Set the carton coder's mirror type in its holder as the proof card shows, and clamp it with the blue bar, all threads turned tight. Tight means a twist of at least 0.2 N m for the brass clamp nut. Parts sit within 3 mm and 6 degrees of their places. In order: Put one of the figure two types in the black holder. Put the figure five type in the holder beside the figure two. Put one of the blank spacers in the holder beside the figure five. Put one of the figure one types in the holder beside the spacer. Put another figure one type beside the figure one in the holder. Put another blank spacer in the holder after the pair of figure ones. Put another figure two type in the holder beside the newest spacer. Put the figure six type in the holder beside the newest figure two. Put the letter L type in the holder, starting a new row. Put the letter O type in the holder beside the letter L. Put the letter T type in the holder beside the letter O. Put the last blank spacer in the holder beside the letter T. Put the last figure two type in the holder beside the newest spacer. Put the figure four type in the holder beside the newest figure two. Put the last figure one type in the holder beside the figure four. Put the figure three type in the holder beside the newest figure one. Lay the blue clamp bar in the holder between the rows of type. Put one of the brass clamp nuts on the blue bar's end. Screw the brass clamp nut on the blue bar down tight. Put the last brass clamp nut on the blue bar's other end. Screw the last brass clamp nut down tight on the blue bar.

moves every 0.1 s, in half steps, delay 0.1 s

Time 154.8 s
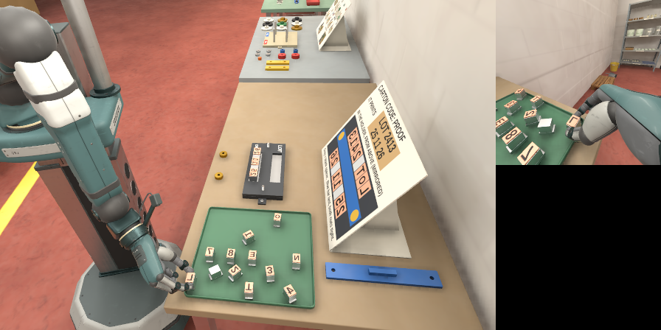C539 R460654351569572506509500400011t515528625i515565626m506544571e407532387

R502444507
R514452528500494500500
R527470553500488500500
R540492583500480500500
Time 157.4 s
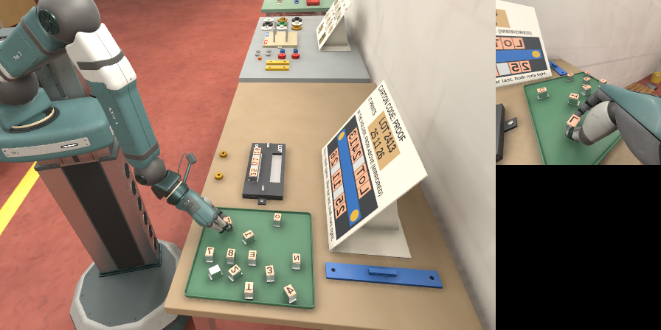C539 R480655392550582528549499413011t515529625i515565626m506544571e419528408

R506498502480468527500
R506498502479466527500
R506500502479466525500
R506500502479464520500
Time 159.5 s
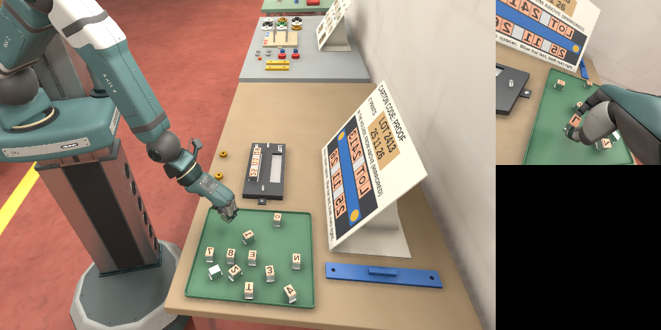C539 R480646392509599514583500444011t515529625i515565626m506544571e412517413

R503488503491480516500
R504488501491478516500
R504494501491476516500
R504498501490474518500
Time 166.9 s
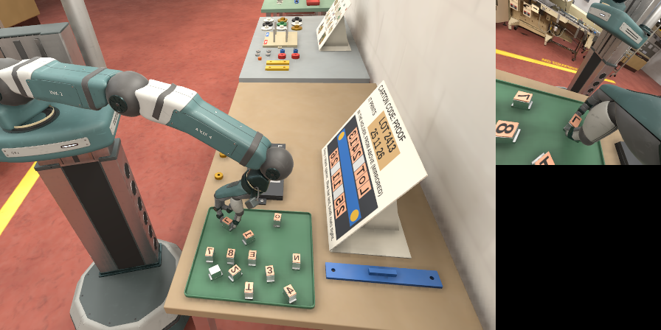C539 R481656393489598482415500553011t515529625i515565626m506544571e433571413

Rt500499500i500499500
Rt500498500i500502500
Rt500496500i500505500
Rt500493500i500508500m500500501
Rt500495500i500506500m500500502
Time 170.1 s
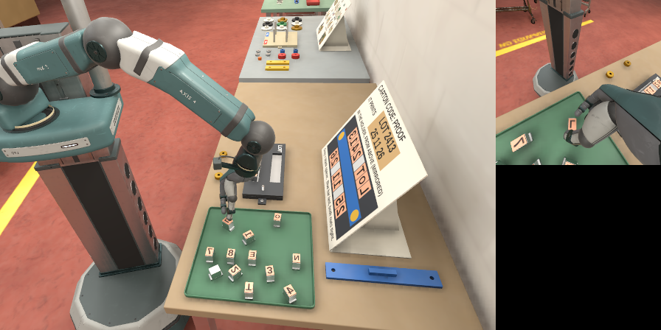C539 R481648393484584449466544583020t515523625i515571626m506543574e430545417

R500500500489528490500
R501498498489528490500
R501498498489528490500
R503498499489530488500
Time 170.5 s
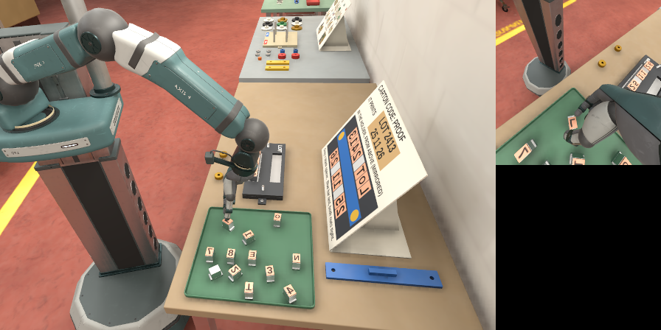C539 R481647393479581445487553584020t515523625i515571626m506543574e428541417

R500500500491530489500
R500500500491530489500
R501500498493530489500
R501500498493530489500
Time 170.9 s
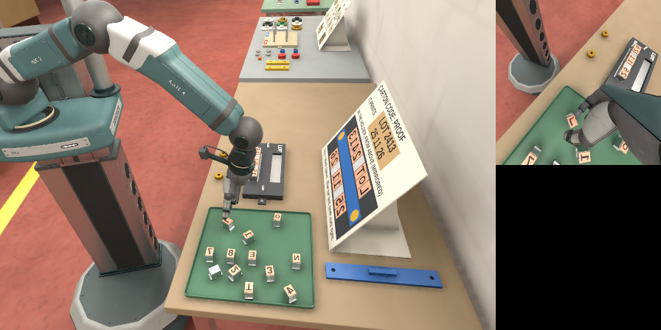C539 R481647393473579445509559580020t515523625i515571626m506543574e427537417

R501500498493530489500
R501500498494530487500
R501500498494530487500
R501500498496530488500
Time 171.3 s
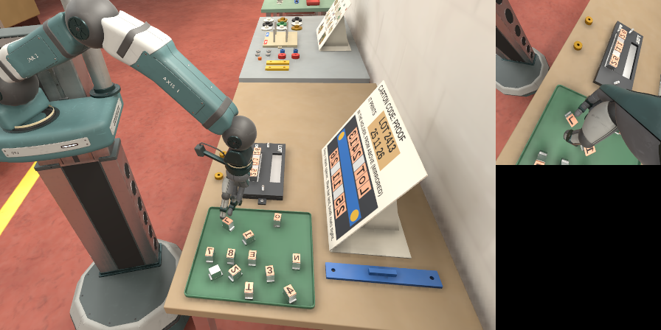C539 R481648393468579447531561573020t515523625i515571626m506543574e425534417

R501500498496530488500
R501500498496530488500
R501500498497530489500
R501500498497530489500
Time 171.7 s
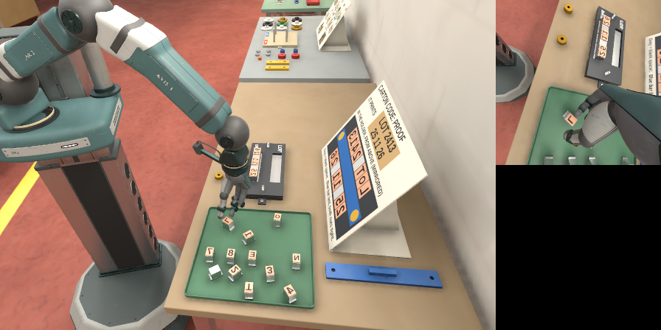C539 R481648393464580453551560562020t515523625i515571626m506543574e424531417

R501500498498530487500
R500500500498530487500
R500500500500530487500
R499500497500530487500
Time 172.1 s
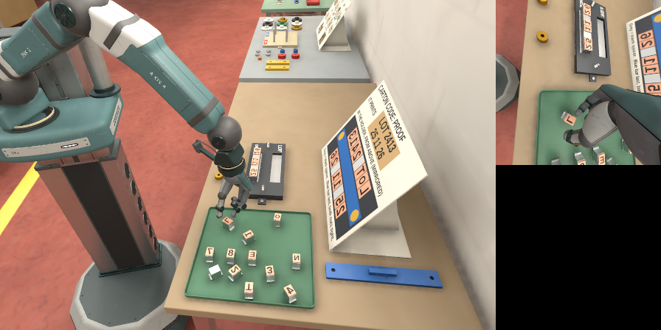C539 R481648393461583460568555548020t515523625i515571626m506543574e422528416

R499500497500530487500
R499500497501530485500
R499500497501530485500
R499500497501524490500
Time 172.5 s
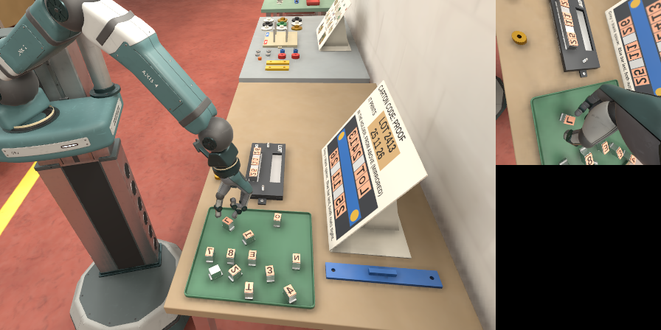C539 R481648393462587469582548532020t515523625i515571626m506543574e420526416

hold
hold
R500500500500500500500
hold
R498500499501506496500
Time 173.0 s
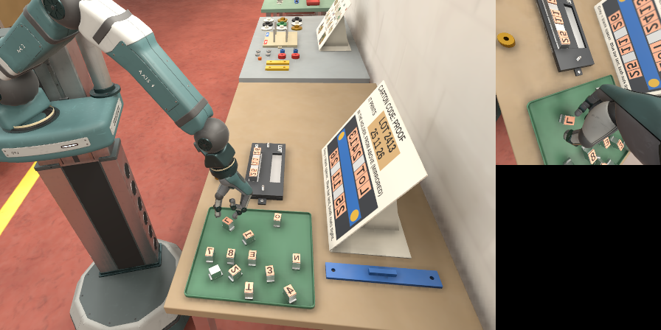C539 R481648393462588472586545525020t515523625i515571626m506543574e419525415

R498500499501518492500
R499500497502526488500
R499500497502530486500
R499500497505530485500
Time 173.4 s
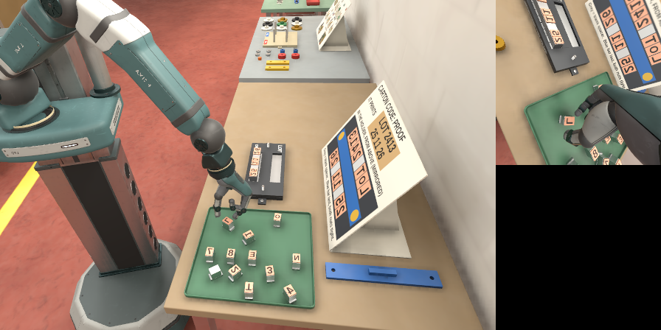C539 R481648393464590477590540516020t515523625i515571626m506543574e418523415

R499500497505530485500
R499500497505530485500
R497500497505528485500
R497500497505528485500
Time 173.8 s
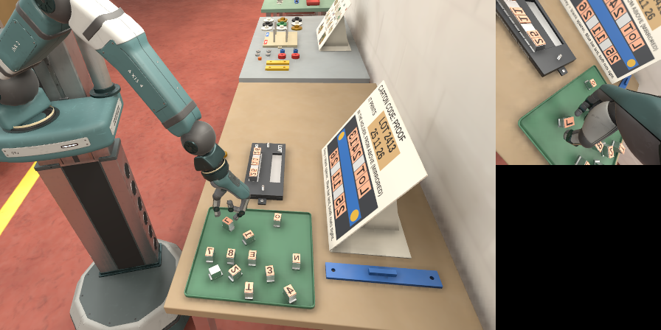C539 R481649393470595488595530497020t515523625i515571626m506543574e417521415

R497500497507528485500
R494502498508528484500
R494502498508528484500
R497500497508528484500
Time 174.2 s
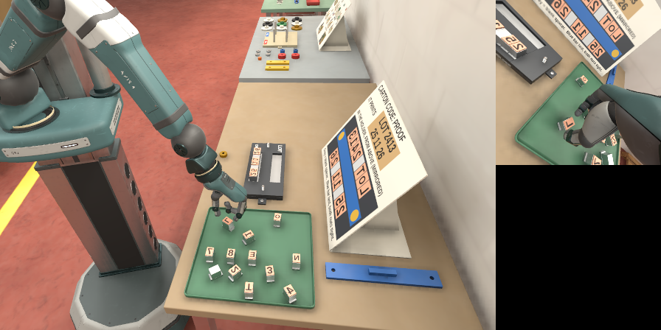C539 R481649393479598497596520479020t515523625i515571626m506543574e415520414

R497500497509528484500
R496502499509526484500
R496502499510526482500
R495502496510526482500
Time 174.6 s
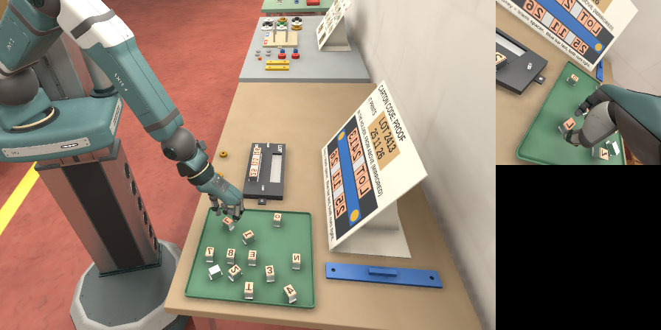C539 R480649393491599507591511461020t515523625i515571626m506543574e414519413

R495502496510526482500
R495502496510524482500
R494504498510524482500
R496506499509520486500
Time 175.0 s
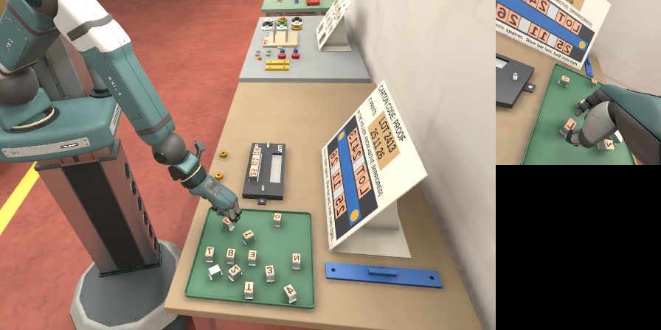C539 R480650392505599514584503445020t515523625i515571626m506543574e414519413

R496512499507512492500
R498516499504508495500
R498518499503506497500
R500514500501504496500
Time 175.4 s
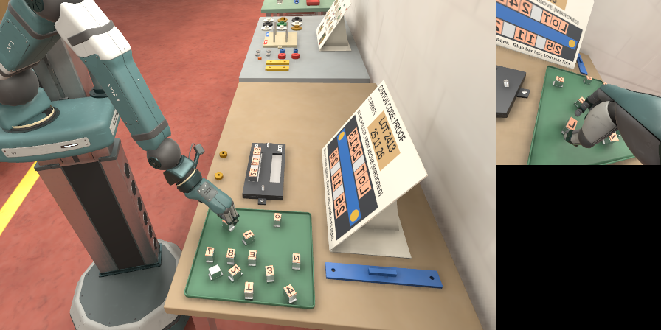C539 R480652392514597518577501437020t515523625i515571626m506543574e415521412

R500510500
R500506500
R500504500
R500504500
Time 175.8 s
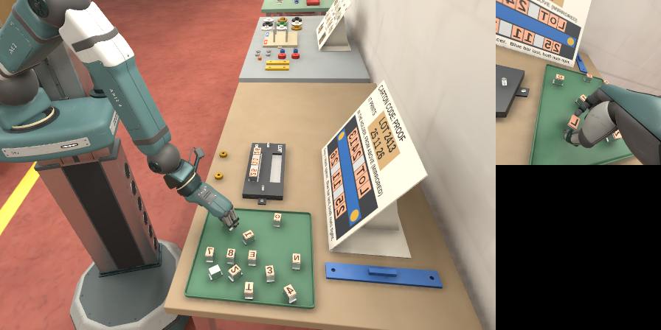C539 R480654392516597519576500435020t515523625i515571626m506543574e416523411

hold
hold
Rt500506500i500493500
hold
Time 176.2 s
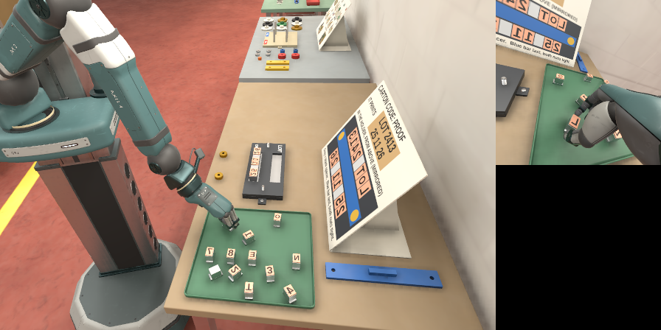C539 R480655392516597519576500435019t515523625i515571626m506543574e416523411

Ri500493500
Rt500505500i500493500
Rt500501499i500497499
Rt500503499i500496498m500500499
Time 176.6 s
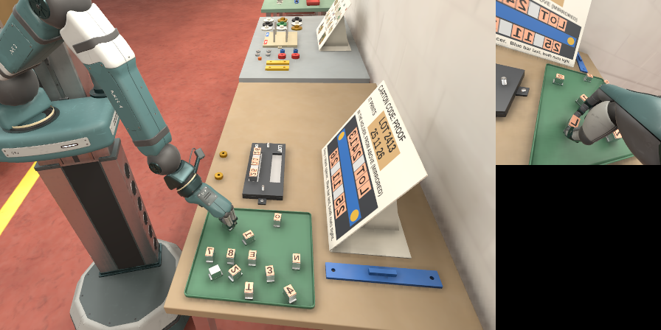C539 R480655392516597519576500435011t515528625i515564627m506543574e416523411

Rm500500498
Ri500497499m500500497
Rm500500497
hold
hold
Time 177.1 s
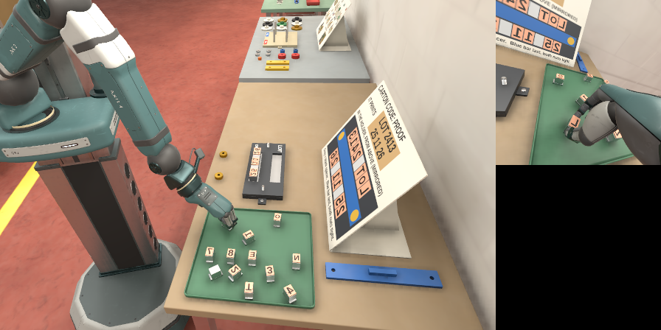C539 R480655392516597519576500435011t515528625i515564625m506544571e416523411

R500500500497496501500
R500502500494492504500
R502502501491486508500
R501500503489482509500
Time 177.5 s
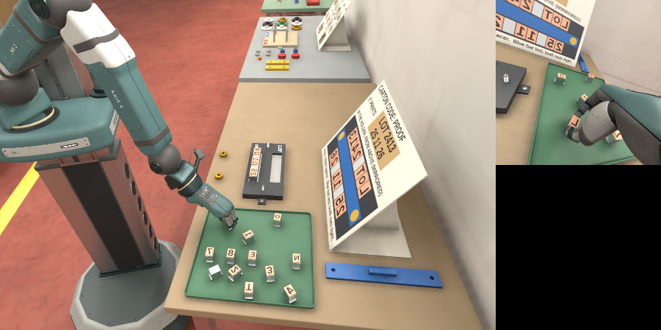C539 R480655392514598517579500438011t515528624i515564625m506544571e417523411

R501500503484474510500
R503500503479468512500
R503502505479466512500
R503502505480468510500
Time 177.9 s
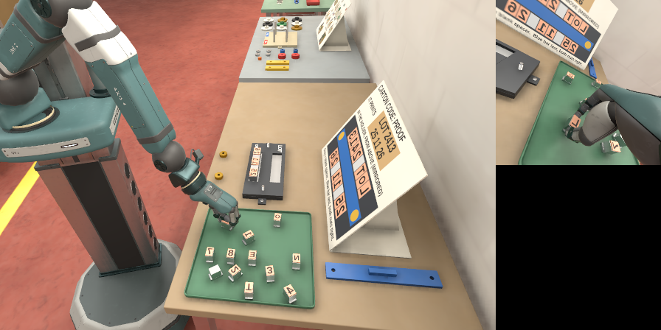C539 R480655392504600506589500455011t515528624i515564625m506544571e417523412

R501502503487480506500
R499500502495492503500
R499492502
R500478500
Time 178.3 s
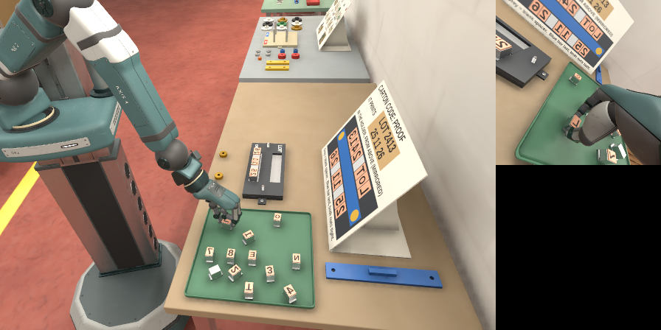C539 R480655393499600499594500466011t515528624i515564625m506544571e417523413

R502456501
R504440506500498500500
R522446528500494500500
R543464556501488498500
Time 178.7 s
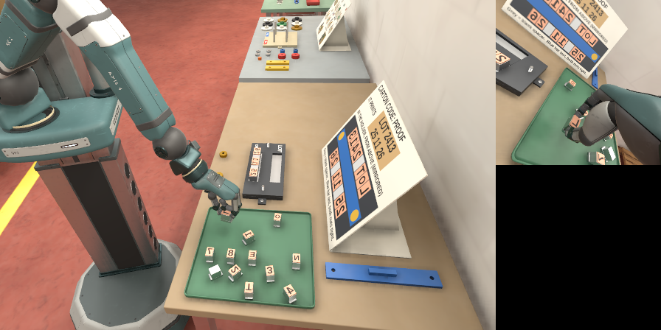C539 R481646393500600499594500467011t515528624i515564625m506544571e413517414

R566484581503484499500
R579494598502480501500
R584498608502478501500
R584498610503480499500
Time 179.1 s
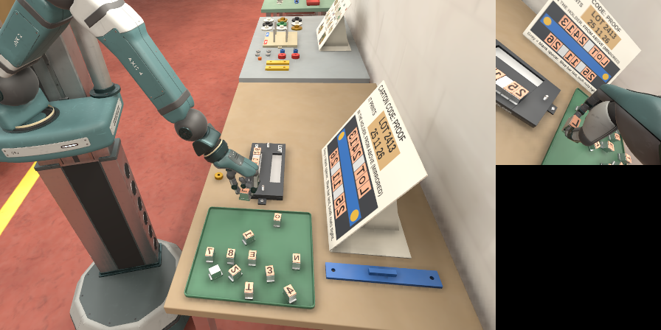C539 R495643410500600500598500479011t515528624i515564625m506544571e415517422

R582496609503482499500
R576498603503484499500
R560510579503488499500
R541522554503492499500
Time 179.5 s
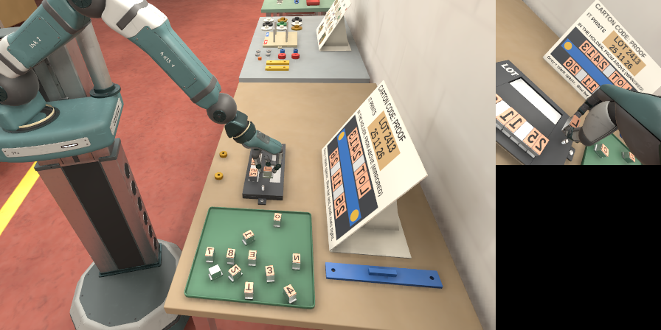C539 R511642431500600501600500492011t515528624i515564625m506544571e422524432

R522532524
R506534506501500498500
R499526497
R498514499
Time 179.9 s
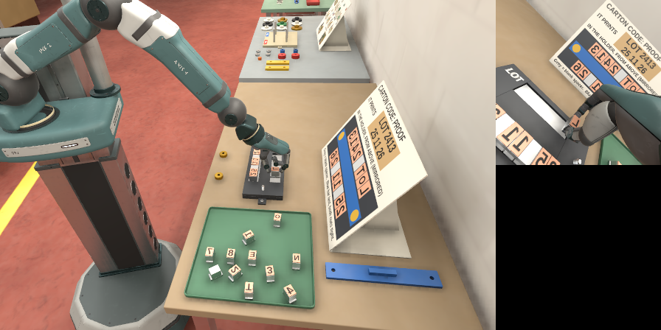C539 R515649435500600502600500494011t515528624i515564625m506544571e426531435

hold
hold
hold
R497502495503504499500
R496506492504508499500
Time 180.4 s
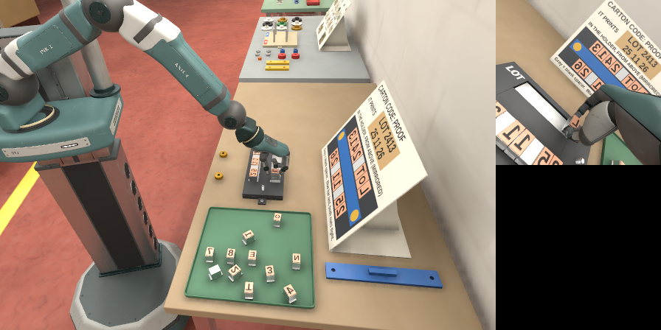C539 R515650435500600502600500494011t515528624i515564625m506544571e427532435

R498510493
R499512496
R501512496
R501510498
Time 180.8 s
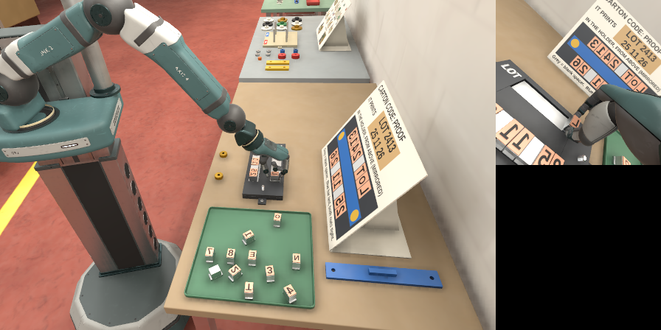C539 R515652434501600504600500490011t515528624i515564625m506544571e427533434

R501506498
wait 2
Rt499502500i500498500
Rt500501500i500499500
Rt500499500i500501500
Rt500497500i500503500
Rt500495500i500505500
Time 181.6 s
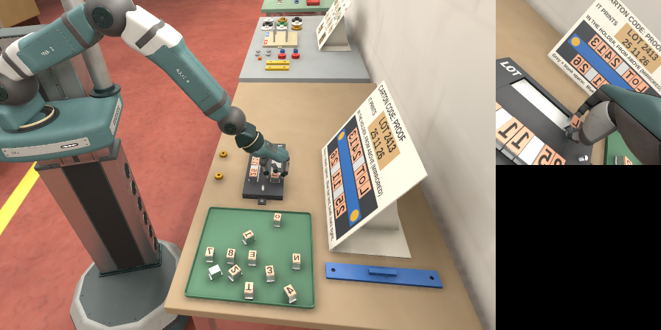C539 R515653434501600504600500490012t515527625i515564626m506544571e428534434

hold
Rt500499500i500503500m500500502
Ri500502500
R500498500m500500502
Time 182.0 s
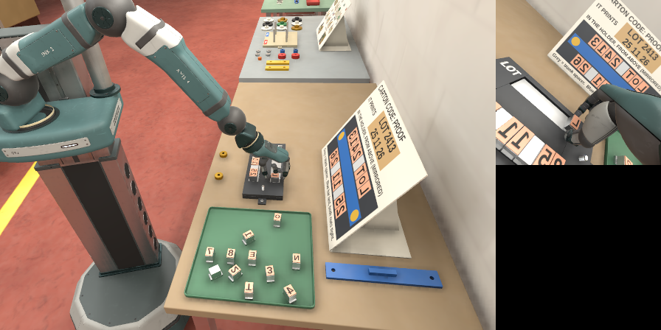C539 R515653434501600504600500490018t515523625i515569626m506544572e428534434

R501488504m500500502
R500476506t500503500i500498500
R500466494t500504499i500496499m499500500
R499464472498502499500t500502500i500499500m500500501
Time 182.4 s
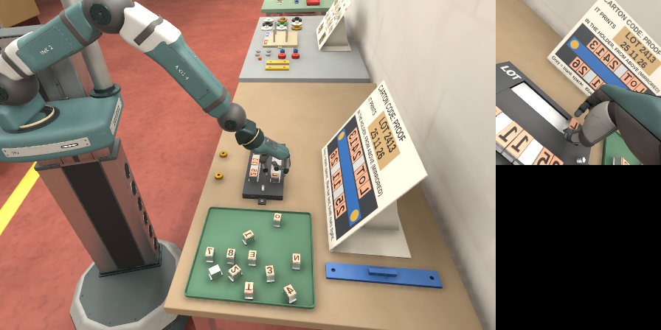C539 R515650435501600504600500490017t515525625i515569626m507543574e427533434

R497476434496506501500i500499500
R495494399496510501500m500500501
R495504380493512502500
R495506376493512502500
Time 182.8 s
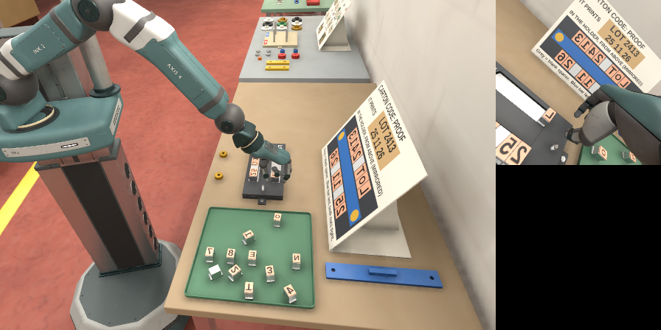C539 R515646419501600501599499485015t515526625i515568625m506543574e425530429

R494506384493512502500
R494504397496510501500
R495502425496508501500
R495502452
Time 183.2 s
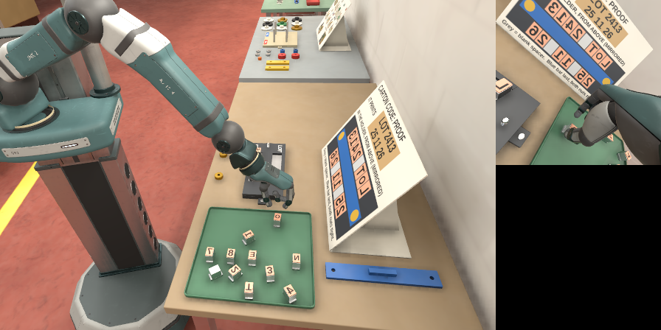C539 R514647397500600497597500478015t515526625i515568625m506543574e425532419

R497502476
R498500487
hold
R499498496500500500500
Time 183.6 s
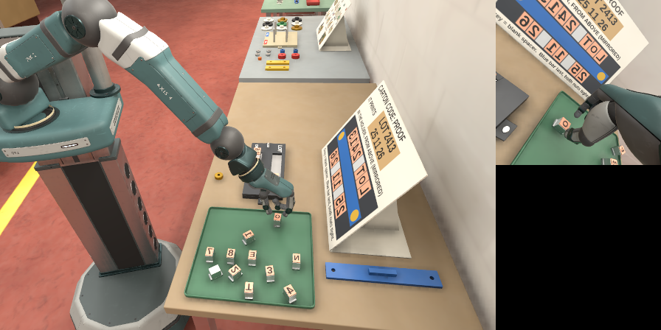C539 R513648393499600496597500477015t515526625i515568625m506543574e425533416

hold
hold
hold
R500510506
R503522511500498500500
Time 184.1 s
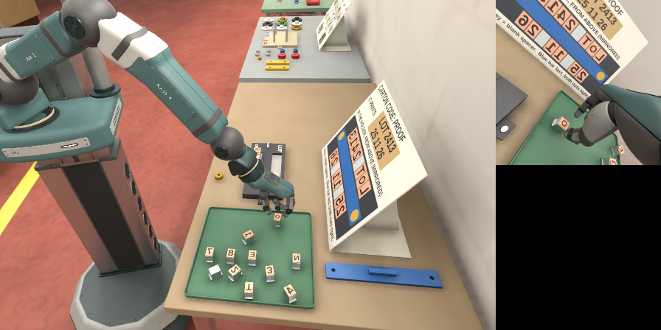C539 R513648392499600496597500476015t515526625i515568625m506543574e424533416

R503530509
R503530505
R499522502
R500512500
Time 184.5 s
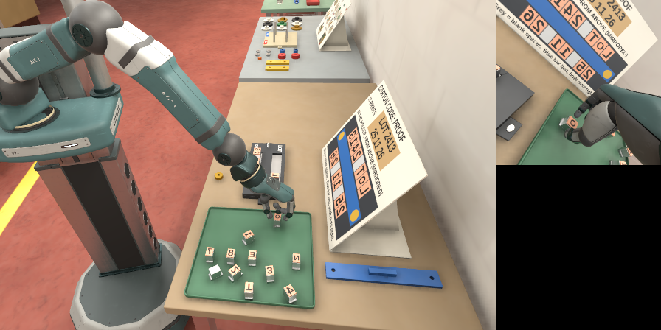C539 R514654394499600496597500477015t515526625i515567625m506543574e426537416

R500506500
hold
hold
Rt500506500i500495500
hold
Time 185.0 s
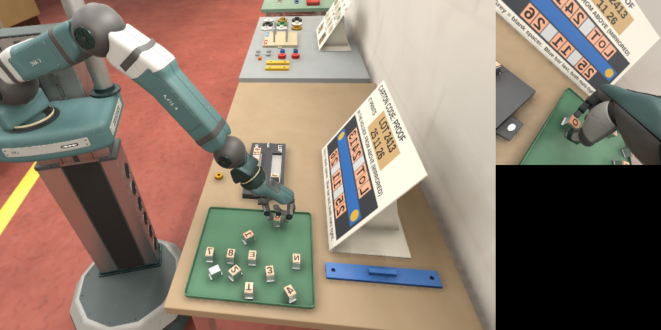C539 R514655394499600496597500477015t515526625i515567625m506543574e427538416

Rt500506500i500495500
Rt500506500i500495500
Rt500503500i500495500
Rt500503499i500497499m500500499
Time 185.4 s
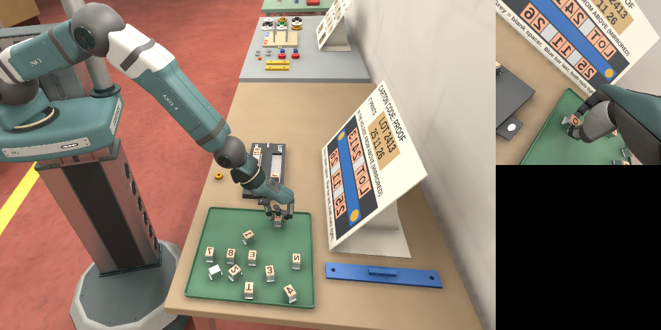C539 R514655394499600496597500477006t515532625i515563626m506543574e427538416

Rm500500498
Rm500500497
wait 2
R500502500496496501500
R500502500493490502500
